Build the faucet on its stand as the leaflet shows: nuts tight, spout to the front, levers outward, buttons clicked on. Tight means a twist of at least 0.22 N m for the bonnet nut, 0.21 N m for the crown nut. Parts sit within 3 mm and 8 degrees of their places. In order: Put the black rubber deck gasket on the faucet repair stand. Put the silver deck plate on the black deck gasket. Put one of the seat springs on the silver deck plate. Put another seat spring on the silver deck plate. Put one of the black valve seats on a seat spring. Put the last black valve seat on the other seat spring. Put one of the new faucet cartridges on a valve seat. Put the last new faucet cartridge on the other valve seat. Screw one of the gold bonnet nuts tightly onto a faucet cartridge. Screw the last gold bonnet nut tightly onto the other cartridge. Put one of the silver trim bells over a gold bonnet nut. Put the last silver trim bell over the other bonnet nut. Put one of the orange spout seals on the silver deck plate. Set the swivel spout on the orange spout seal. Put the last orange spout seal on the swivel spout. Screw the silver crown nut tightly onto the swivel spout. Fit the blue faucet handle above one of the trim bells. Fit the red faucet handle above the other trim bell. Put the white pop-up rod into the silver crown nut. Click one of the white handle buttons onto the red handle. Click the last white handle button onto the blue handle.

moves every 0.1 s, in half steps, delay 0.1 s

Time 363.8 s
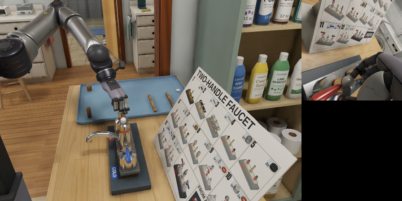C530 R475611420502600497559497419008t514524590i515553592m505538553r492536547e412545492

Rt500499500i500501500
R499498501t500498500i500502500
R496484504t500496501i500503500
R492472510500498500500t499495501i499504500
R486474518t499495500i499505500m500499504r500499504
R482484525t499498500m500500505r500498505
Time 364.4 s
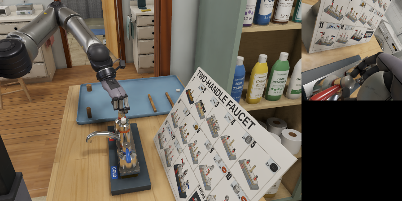C530 R474609420501600497558497419015t514520591i514557592m505538553r492536547e410545493

R483502520m500500505r500498506
R488512514m500500505r500499504
R494518505m500499504r500500503
R496522501m500499504
hold
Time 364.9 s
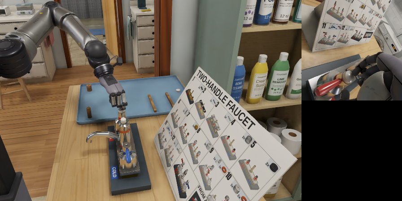C530 R472609423502600497559496419017t513518591i514560590m505537561r492534554e406545494

R497516503r500500501
R497504503
R497494503i499500504
R497484503i499501505
R497478503e493500501
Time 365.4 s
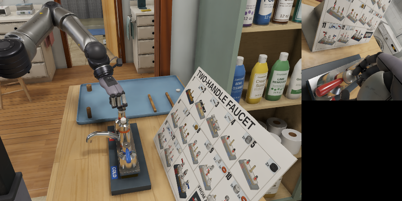C530 R472609423502600496559496419017t513518591i514560590m505536562r492534555e406545494

Re496504501
R497486500
Ri500499499
Ri500499498
hold
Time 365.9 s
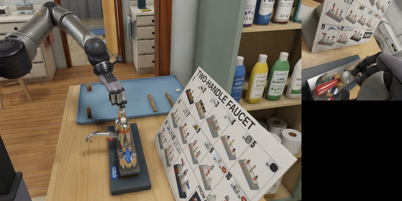C530 R472606424501600497559497419017t513518591i514560593m505536562r492534556e405545494

Ri500500499
R501496501500498500500t500499500i500501500
R511490515499490501500i500501500
R522486534498478504500
R545498564495456507500
R564516591492438510500
R580532611490424509500e507482493
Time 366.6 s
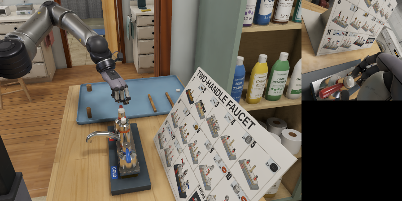C530 R476605429499600496569497428018t513518591i514561592m505536562r492534556e404543494

R586540624488416508500e519486491
R589544630487412506500
R590544632487410506500
R590544632486410505500
R590544632484412504500e552512488
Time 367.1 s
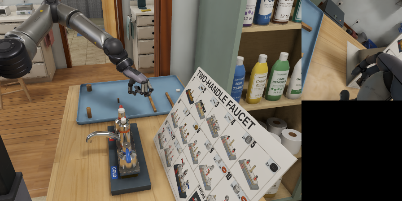C530 R493613452498599486597498475018t513518591i514561592m505536562r492534556e409541492

R590546632484412501500e556528490
R589546633485410498500e560544491
R589546633486410497500
R587544632486410494500
R589544630485410492500
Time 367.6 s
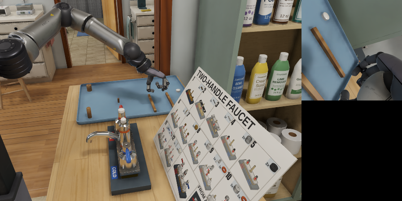C530 R510622477508597477594500533018t513518591i514561592m505536562r492534556e420548490

R589544627486410491500
R586544624488412490500
R581542616491418490500
R566536594493432490500
R549530569498448491500
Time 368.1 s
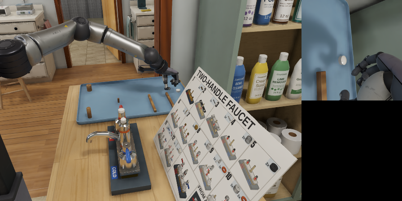C530 R527631502527594478562501579018t513518591i514561592m505536562r492534556e436562482

R529518541499468493500
hold
hold
hold
hold
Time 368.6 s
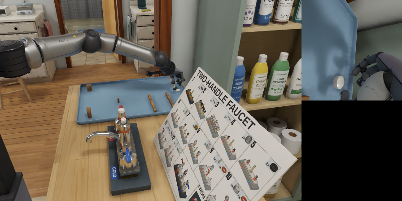C530 R533634509533593482547500588018t513518591i514561592m505536562r492534556e441567478

hold
R499508496500498500500
R497516494
R497526494
R497526494
R497520497
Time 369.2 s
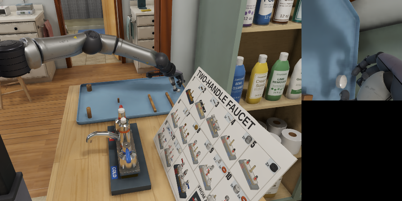C530 R533637508533593483546500589018t513518591i514561592m505536562r492534556e442569477

hold
hold
hold
hold
Rt501505500i501496500
R496498501i501495500
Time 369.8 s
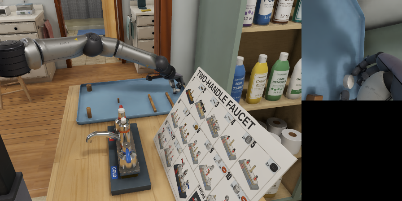C530 R533639508534593483546500589018t513518591i514561592m505536562r492534556e442570476

Ri501495500
R496496501i500495500
R496484498t500501500i500495500e497498506
R495470494500502500500t500502500i500495500
R487458471500514500500t500500499i500499499
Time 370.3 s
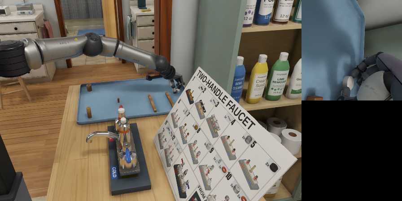C530 R533638508533593483546500589010t514522591i515554592m505536562r492534556e442570477

R474450442501528501500t500501498i500498498m500500499r500500499
R461448406500544500500t500504497i501496497m500500497r500500497e445430547
R449448379500556500500t501505498i501495498
R444450361500564500500i501495498m500500497
R442452353500568500500t501505499i501493498m500500497r500500498
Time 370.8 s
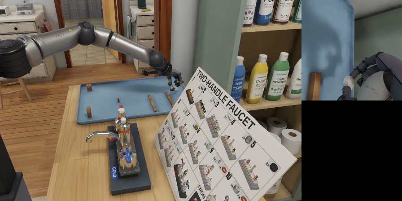C530 R527630495529593476564500577008t515524590i515553591m505536560r492534553e432557485

R441454349500570500500r500500498
R441454349499570501500m500500497r500500498
R441454349499570501500r500500498e466460510
R441456349499570501500e473468506
R441456349499572501500t500506497m500500498r500500498
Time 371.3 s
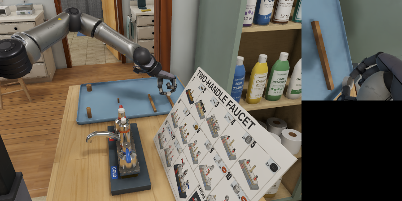C530 R516621466515593467591500541008t515524591i515552592m505536556r492534550e424547488

R441456349499572501500
R441454349497570500500
R442454347499570499500m500501499r500501499e503504500
R442454347499570499500e511518501
R443456349500570500500
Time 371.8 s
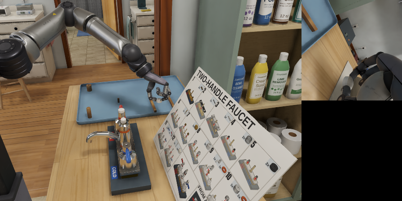C530 R505613438499593463600500496008t515524591i515552592m505537554r492534548e423545487

R442456350499570501500
R441456349499570501500m500501499r500501499
R441454349499570501500
R442454347497570500500e566534462
R442454347497570500500e575538451
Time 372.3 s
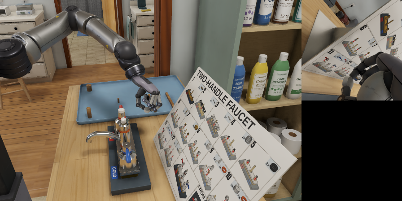C530 R494605409482593468588501452009t515524591i515552592m505538553r492536547e431549484

R442458350497570500500e579540441
R444482361500564500500
R451512377500556500500t500504498i501494497r500501500
R463540412500540500500t500502499i501496498
R477552448m500499502r500500501
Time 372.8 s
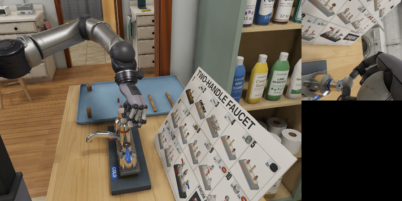C530 R484602381469593479558501419009t515524591i515552592m505538553r492536547e445555472

R487542477499512499500r500499502
Rt499502499m500499503
R496510498
R497502500500500500500
R499500501
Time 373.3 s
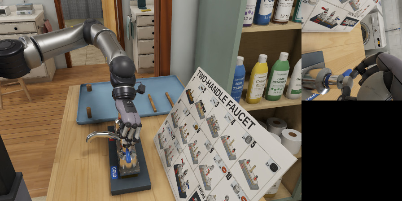C530 R482608378469593480554500416008t514524591i515552592m505537556r492535549e447557470

hold
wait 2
Rm500500499
R497498503
Rt500503498
hold
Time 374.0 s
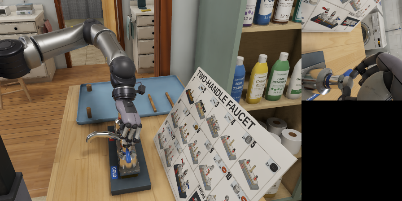C530 R482608378469593480554500416008t514524591i515553592m505537555r492535549e447557470

Rr500500499
Ri501495498m500500499
hold
hold
R499502499487500504500t500502499i500496498
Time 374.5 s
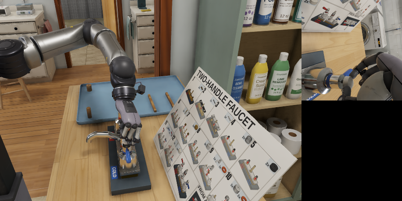C530 R482608378469593480554500416008t514524590i515553592m505537554r492535548e447557471

R500504497478500506500t501501499m500500501r500500501
R501506499476500506500
R500506500m500500502
R500508500r500500501
R497510500
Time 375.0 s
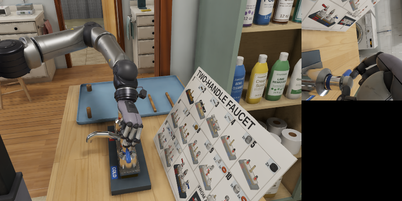C530 R483609377466589470554493416008t515524590i515553592m505537556r492535549e445560473

R497508500500500500500
hold
hold
Rt499502499
Ri501495498
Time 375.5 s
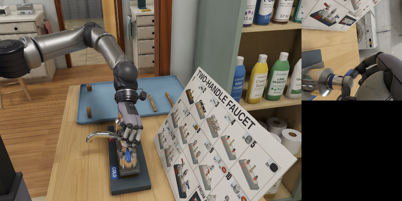C530 R483610377466589470554493416008t515524590i515553592m505537556r492535550e446560473

Ri501497499
Rt500501500i500499500
Rt501499500i500501500
R497500500500502500500t500497501i499502500
R497496500t500495501i499504499
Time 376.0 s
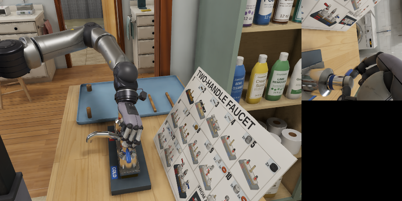C530 R482610377466589470554493416009t515523590i515554592m505537556r492535550e446560473

R497482500503500497500t500494501i499507500m500500501r500500501
R496472501506498492500t499497500m500500503r500499503
R491474505515496484500m500500504r500499504
R488482508521498476500i500501500m500500504r500499504
R487490512527498470500m500500503
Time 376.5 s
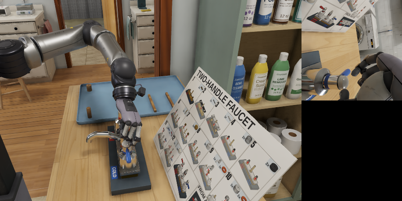C530 R482607378472593475554494416018t514518591i514560592m505537560r492534553e445557473

R487494512530498467500m500500502r500500502
R487498512530498467500r500500501
R487500509528498469500m500500501
R488502508521500476500
R491506505515500484500
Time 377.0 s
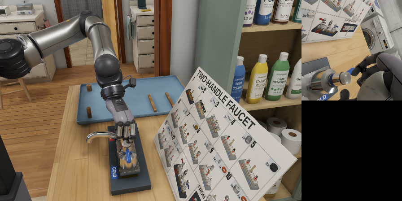C530 R481607381491599493554499416017t514518591i514560592m505537562r492534555e445549470

R493512504
R497516503504500496500
R496518501
R496520501501500499500
R497520503
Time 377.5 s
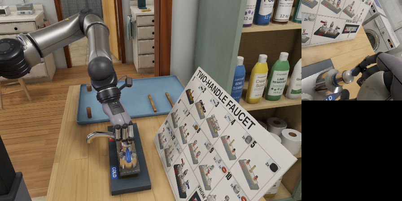C530 R480609381496600496554499416017t514518591i514559590m505537562r492534555e445548470

R497514503
R497502503i499502504
R496492504
R497482503i499503505
R497480503
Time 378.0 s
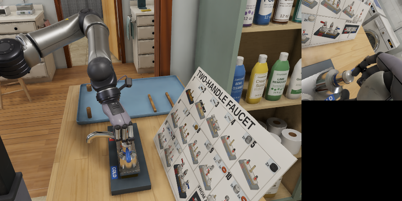C530 R480608381496600497554500416017t514519591i514560592m505537562r492534555e445548470

R497482500
Ri500500499
Ri500499498
hold
Ri500499499
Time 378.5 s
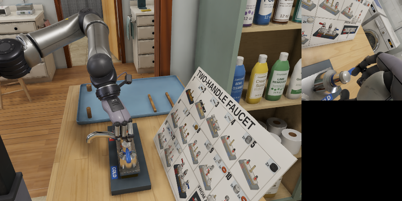C530 R480606381495600497554500416018t514518591i514561592m505537562r492534555e445548470

hold
R497490500t499494500i499505500
R497468500t499488503i499514505
R494442503t499484508i499513507
R488414508i500511506
R478400512
R471406516t500498501e483502520
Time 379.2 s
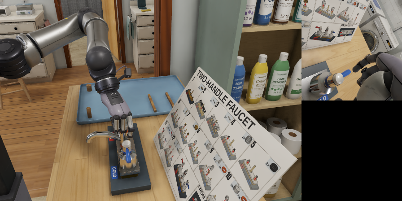C530 R480598382496600497555500416041t513503598i513576599m505537562r492534555e443547472

R468426515e485502519
R478454512
R487476506
hold
hold
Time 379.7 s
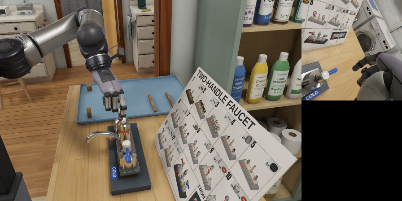C530 R476586384496600497554500416042t513502599i513577599m505537562r492534555e441547474

hold
hold
hold
hold
hold
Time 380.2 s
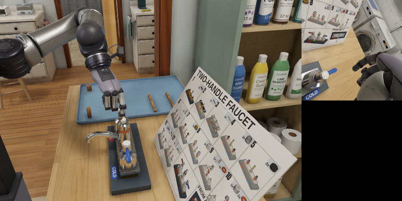C530 R476586384495600497554500416042t513502599i513577599m505537562r492534555e441547474

hold
hold
hold
hold
hold
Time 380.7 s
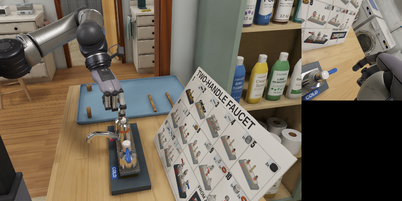C530 R476586384495600497554500416042t513502599i513577599m505537562r492534555e441547474

done
